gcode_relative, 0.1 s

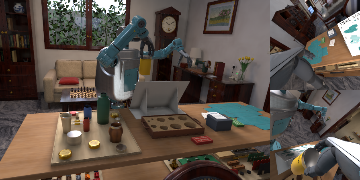R 423 -272 1266, -1 1 -100, 17 99 1, 66, tips 15 6 124, 24 87 125, 6 87 125. L 468 360 1151, 0 0 -100, -99 17 0, 96, tips 15 12 123, 23 -106 124, 6 -106 125. Base. Camera 1027 -1340 1391, -51 81 -28, 84 55 6

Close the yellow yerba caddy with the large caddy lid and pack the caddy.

T1 G91 G1 X11.3 Y-0.8 Z-9.2 A0.0 B0.0 C-2.0 S51.4
